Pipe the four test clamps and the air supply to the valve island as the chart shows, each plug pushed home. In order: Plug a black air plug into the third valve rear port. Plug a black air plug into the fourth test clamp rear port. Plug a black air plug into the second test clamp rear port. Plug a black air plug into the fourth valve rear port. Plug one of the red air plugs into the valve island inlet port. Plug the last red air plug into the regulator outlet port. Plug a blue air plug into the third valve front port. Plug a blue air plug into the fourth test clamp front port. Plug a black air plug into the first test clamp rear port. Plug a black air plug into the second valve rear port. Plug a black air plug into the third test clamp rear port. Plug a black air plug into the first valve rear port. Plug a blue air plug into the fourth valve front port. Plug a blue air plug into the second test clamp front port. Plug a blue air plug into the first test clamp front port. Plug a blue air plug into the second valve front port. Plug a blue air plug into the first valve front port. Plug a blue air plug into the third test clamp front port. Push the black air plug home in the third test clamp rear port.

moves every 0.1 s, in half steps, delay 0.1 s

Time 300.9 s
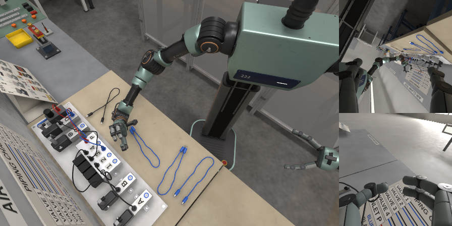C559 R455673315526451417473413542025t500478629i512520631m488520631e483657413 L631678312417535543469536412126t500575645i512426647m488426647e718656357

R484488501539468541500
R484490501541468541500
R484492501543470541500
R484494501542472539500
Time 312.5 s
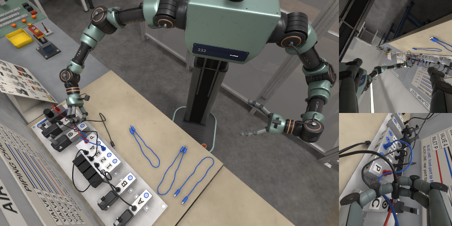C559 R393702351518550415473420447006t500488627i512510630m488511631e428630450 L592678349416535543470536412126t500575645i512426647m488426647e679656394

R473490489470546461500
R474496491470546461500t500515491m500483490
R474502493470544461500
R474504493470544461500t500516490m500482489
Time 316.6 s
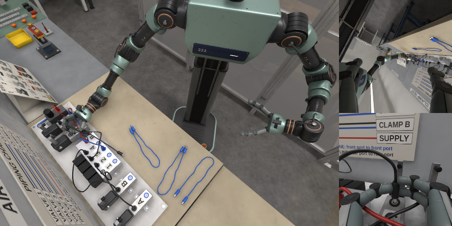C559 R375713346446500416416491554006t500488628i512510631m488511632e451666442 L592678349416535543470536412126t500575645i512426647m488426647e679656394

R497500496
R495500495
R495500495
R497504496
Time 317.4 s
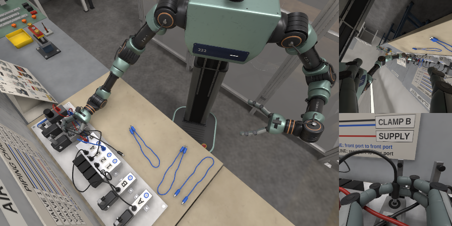C559 R374715344446500416416491554006t500488627i512510631m488511632e451667438 L592678349416535543470536412126t500575645i512426647m488426647e679656394

R500512502
R501512504500502500500
R501514504
R501516506
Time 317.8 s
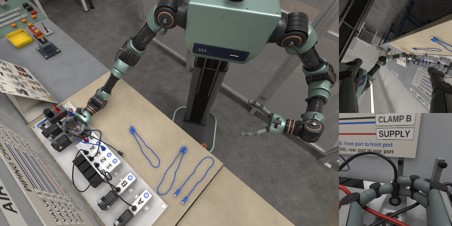C559 R374716344446500416416491554006t500488627i512510631m488511632e452668435 L593678349416534543470536412126t500575645i512426647m488426647e679656394

R504520507
R504522509
R504522509
R504526511
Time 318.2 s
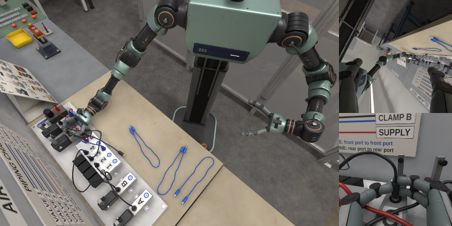C559 R374718344446499416416490554006t500488627i512510631m488511632e453669434 L593678349416534543470536412126t500575645i512426647m488426647e679656394

R507528513
R507532515
R507536515
R507540517
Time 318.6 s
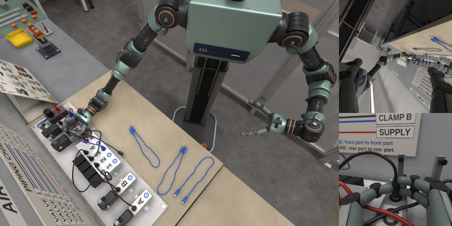C559 R374718344446499416416490554006t500488628i512510631m488511632e453669433 L593678349416534543470536412126t500575645i512426647m488426647e679656394

R510544518
R510550520
R511554522
R494506499500500498500
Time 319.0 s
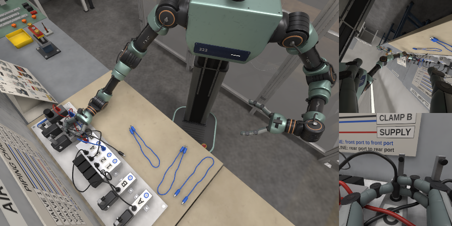C559 R375718344446499416416490553006t500488628i512511631m488512633e453669431 L594678349416534543470536412126t500575645i512426647m488426647e679656394

hold
hold
R499506504496502503500
hold
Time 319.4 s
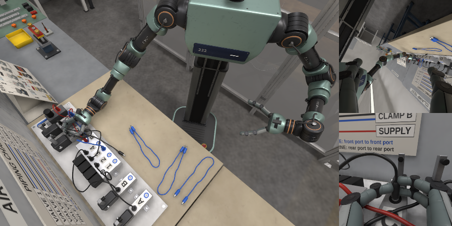C559 R374718344447500415416491553005t500488627i512511631m488511632e452669433 L593678349416534543470536412126t500575645i512426647m488426647e679657394

hold
hold
hold
R501508504
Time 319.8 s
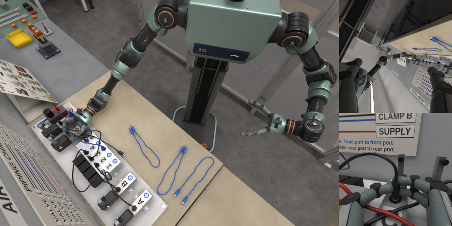C559 R374718344446500416416491553005t500488627i512511631m488511632e452669433 L593678349416534543470536412126t500575645i512426647m488426647e679656394

R503512506
R505516507
R506522509
R506526509
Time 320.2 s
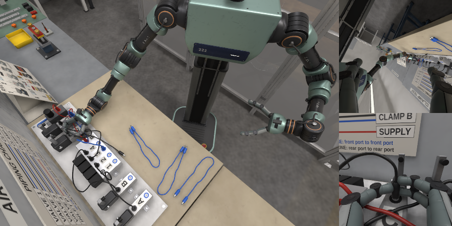C559 R374718344447500415416490553005t500488627i512511631m488511632e453669433 L593678349416534543470536412126t500575645i512426647m488426647e679656394

R506530511
R507534513
R507538515
R507542517
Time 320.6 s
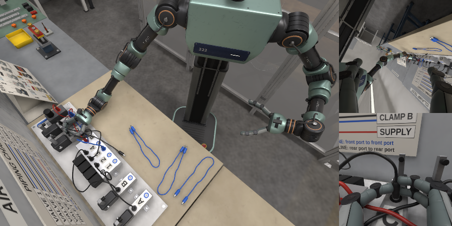C559 R374718344447499415416490553006t500489627i512511631m488512632e453669431 L593678349416534543470536412126t500575645i512426647m488426647e679656394

R507546517
R510548518
R510550520
R511554522
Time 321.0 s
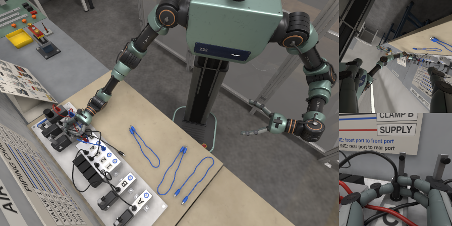C559 R374719344447502415415490552006t500489627i512511631m488512633e452669431 L594678349416534543470536412126t500575645i512426647m488426647e679657394

R491506498500500500500
R491506498
hold
hold
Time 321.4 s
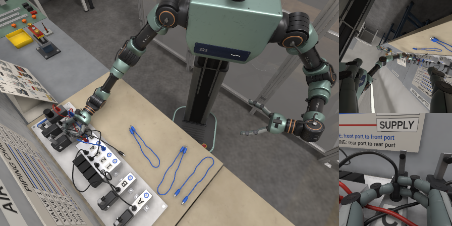C559 R374719343448507415415490551005t500489627i512511631m488511632e451668434 L593678349416534543470536412126t500575645i512426647m488426647e679657394

hold
hold
L496500501
R496502501500500500500
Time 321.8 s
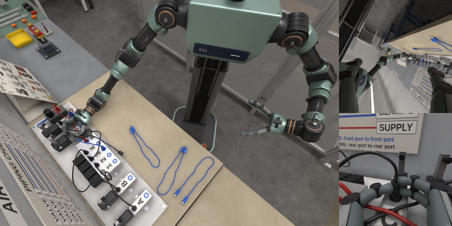C559 R374719343448504415415490552005t500489626i512511631m488511632e452668433 L593678349416534543470536412126t500575645i512426647m488426647e679656394

hold
hold
hold
Rt500516491
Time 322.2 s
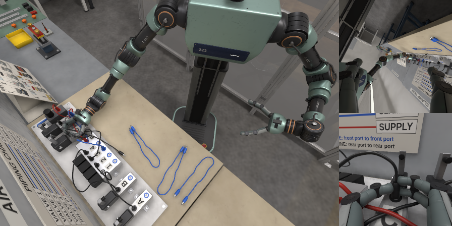C559 R374719343448505415415490551005t500489627i512511631m488511632e452668434 L593678349416534543470536412126t500575645i512426647m488426647e679656394

Rt500510495i500489493m500487492
Rt500499500i500500497m500499496
Rt500491503i500508499m500508498
Rt500490504i500510500m500509499
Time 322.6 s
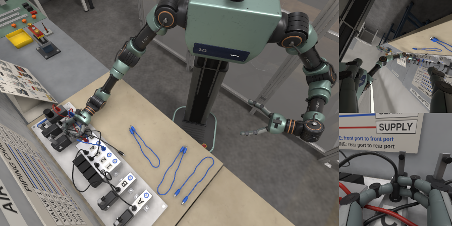C559 R374719343448505415415490552008t500487626i512512630m488512631e452668434 L593678349416534543470536412126t500575645i512426647m488426647e679656394

Rt500490504i500509501m500509500
Rt500493502i500504501m500508501
Ri500501500
Rt500497500
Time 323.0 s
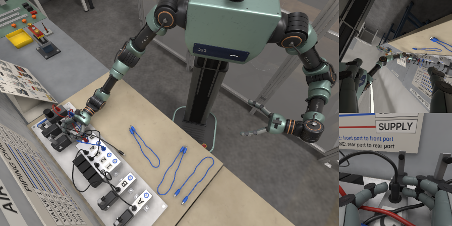C559 R373719343448505415415490552025t500478630i512521631m488520630e452668433 L593678349416534543470536412126t500575645i512426647m488426647e679656394

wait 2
Rt500499500
hold
Rt500501500
Rt500502499i500499500m500501500
R501502506t500505498i500497499m500498499
R512502522496502503500t500506497i500495498m500495498
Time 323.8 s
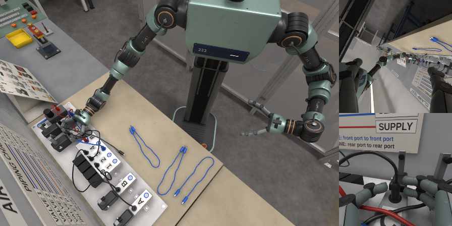C559 R373719343448505415415490552026t500478629i512520631m488521630e452668433 L593678349416534543470536412126t500575645i512426647m488426647e679656394

R525500542
R535490566496500503500t500503499m500497499
R544476581t500501501m500499501
R550464590t500498502i500501501m500501501
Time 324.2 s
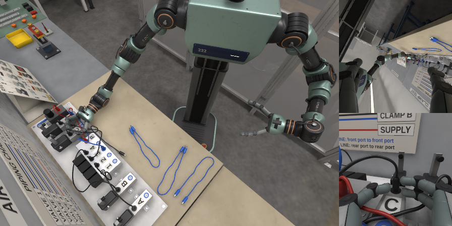C559 R378718350447503415415490552016t500483627i512516629m488517629e452667444 L593678348416534543470536412126t500575645i512426647m488426647e679656394

R554460589498500502500t500496502i500503502m500504502
R553464571498496509500t500487510i500512510m500513510
R550470545500494518500t500472516i500533517m500535517
R547476513500488529500t500459515i500546515m500548515
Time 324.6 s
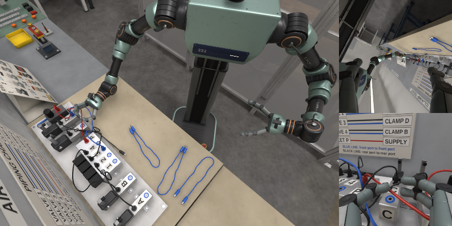C559 R388711365448502414415489551023t500479631i512520632m488518632e449655464 L593678349416534543470536412126t500575645i512426647m488426647e679656394

R549480488499484539500t500465508i500536507m500536507 L500500500
R555482479501478547500t500475501i500520500m500520500
R560482476504474552500t500487499i500509499m500509499
R561482480505470554500
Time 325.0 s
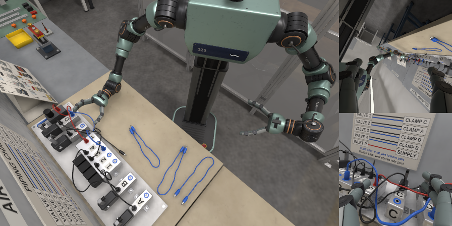C559 R399706365459490409416466542109t500437646i512563647m488563647e452656466 L592678349416535543470536412126t500575645i512426647m488426647e679657394

R562482486505468556500
R559482488507466556500
R555484491508464553500
R553486492508462551500
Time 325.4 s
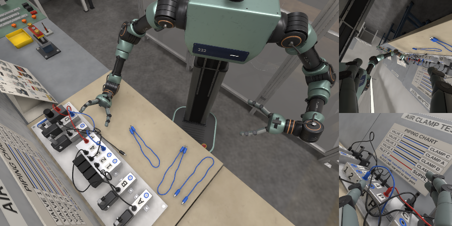C559 R412703361486482403429433522120t500431645i512568647m488568646e451657464 L592678349416535543470536412126t500575645i512426647m488426647e679657394

R552486494506460552500
R548486497504460552500
R546486497502458551500
R546486497502456551500
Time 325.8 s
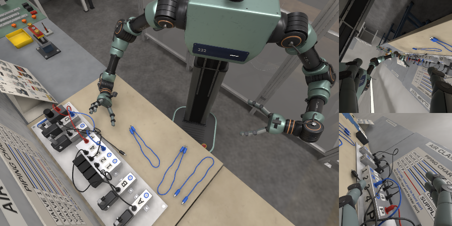C559 R424700359519488403456410502120t500431645i512568647m488568646e446652463 L592678349416535543470536412126t500575645i512426647m488426647e679657394

R545486499499456549500
R543488500497456547500
R543488500495456548500
R541488502495454546500
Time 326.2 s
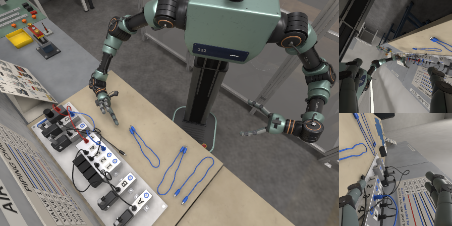C559 R434698359551500414492400495120t500431645i512568647m488568646e440647459 L592678349416535543470536412126t500575645i512426647m488426647e679657394

R539488502493452546500
R537488501488454545500
R535488501486454543500
R531490504486454543500
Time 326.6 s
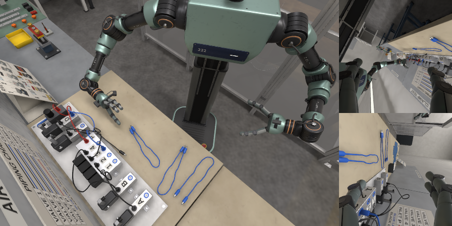C559 R443697360573517434526403504120t500431645i512568647m488568646e435643454 L592678349416535543470536412126t500575645i512426647m488426647e679657394

R527492505486454543500
R523492504484454542500
R521492502484452542500
R516494501482452542500
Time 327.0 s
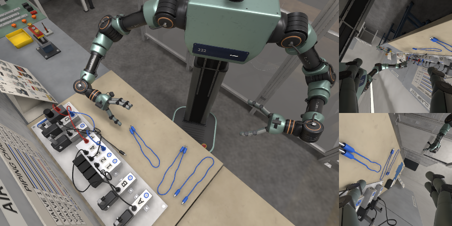C559 R449696361583536458549417527120t500431645i512568647m488568646e432641449 L592678349416535543470536412126t500575645i512426647m488426647e679657394

R513496502482454542500
R510496500482454544500
R504498501484456544500
R500498498484456544500
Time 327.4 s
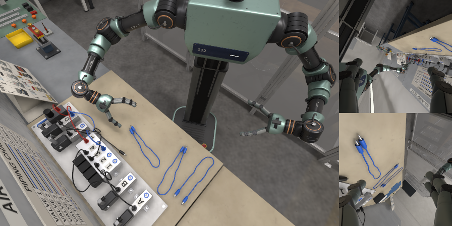C559 R451696361579558480558440555120t500431645i512568647m488568646e431640445 L592678349416535543470536412126t500575645i512426647m488426647e679656394

R495500497484456544500
R489504496485456546500
R485506495485458548500
R480508494487460547500
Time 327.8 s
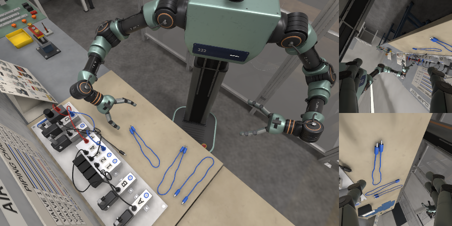C559 R449697361560580495551466579120t500431645i512568647m488568646e431642441 L592678349416535543470536412126t500575645i512426647m488426647e679656394

R474512493489462549500
R470514492493468548500
R466518492495474546500
R466520490498480541500
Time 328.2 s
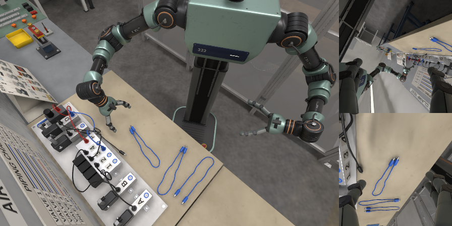C559 R443700359530595501535488593120t500431645i512568647m488568646e434648437 L592678349416535543470536412126t500575645i512426647m488426647e679656394

R468520492501484536500
R479512496502492522500
hold
hold
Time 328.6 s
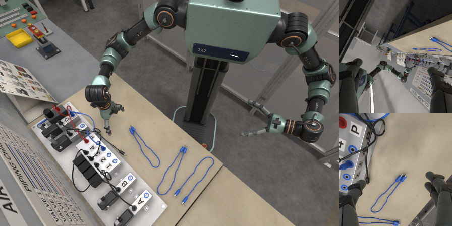C559 R436704357506600502526496597120t500431645i512568647m488568646e439656434 L592678349416535543470536412126t500575645i512426647m488426647e679656394

hold
hold
B500501500
B503507497
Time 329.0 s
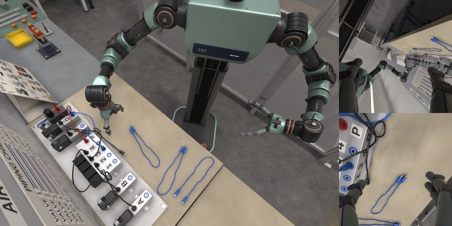C559 R436704357506600503526496596120t500431645i512568647m488568646e440656434 L592678349416535543470536412126t500575645i512426647m488426647e679656394

B510517491
B517530484
R509496494500500502500 B523541478
B528549474
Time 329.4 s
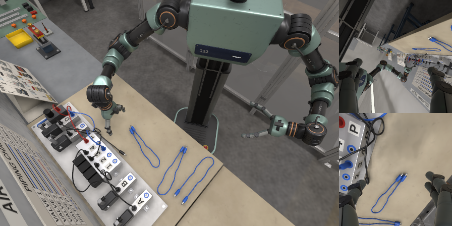C559 R439705356506600502528496596120t500431645i512568647m488568646e445656432 L595678344418535545468536412126t500575645i512426647m488426647e683656386

B532553472
B532555471
B530552472
B527547474
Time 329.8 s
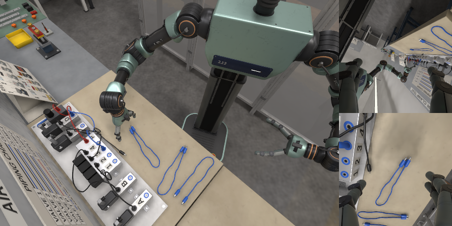C559 R453704347505600502536496593120t500431645i512568647m488568646e464656424 L607679323421534551461536415126t500575645i512426647m488426647e697656359

B523538479
B517529484
B510518491
hold
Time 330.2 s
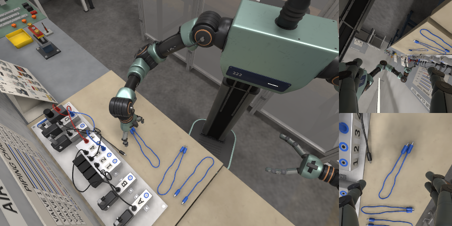C559 R462704341505600502542496591120t500431645i512568647m488568646e478656417 L615679307425534556455536418126t500575645i512426647m488426647e707656337

hold
hold
hold
hold
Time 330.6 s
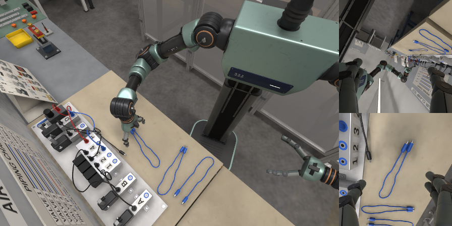C559 R462704341506600501542496591120t500431645i512568647m488568646e479656417 L615678306425535557455536418126t500575645i512426647m488426647e708656335

hold
hold
hold
hold
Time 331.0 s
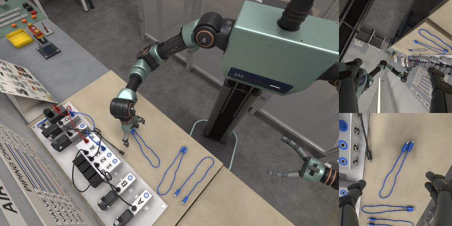C559 R462704341506600502542496591120t500431645i512568647m488568646e479656416 L615679305425534557455536418126t500575645i512426647m488426647e708656335

hold
R491514496498502498500
R481530487498504498500
R474550483498502498500
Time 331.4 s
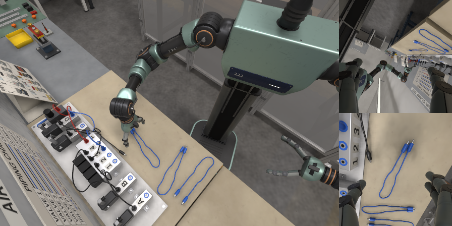C559 R461705341506600501543497590120t500431645i512568647m488568646e479657416 L615678306425535557455536418126t500575645i512426647m488426647e708656335

R474562483498500498500
R477566486498498498500
R482558491
R491532496
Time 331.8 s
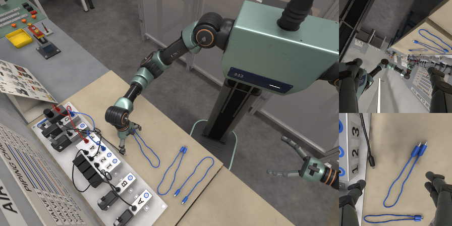C559 R456718337508600500543497590120t500431645i512568647m488568646e484663409 L615678306425535556455536418126t500575645i512426647m488426647e708656335

R498508500500498502500
R500498502
hold
R498500502
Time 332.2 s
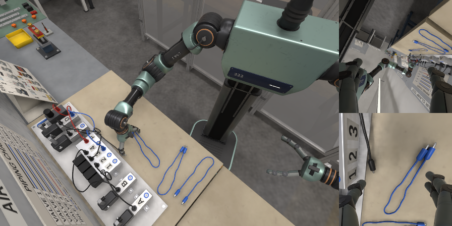C559 R455722336508600500542497591120t500431645i512568647m488568646e486665407 L615678306425535557455536418126t500575645i512426647m488426647e708656335

R489506504505504503500
R477514507509508504500
R475522507511510504500
R479526508509508504500
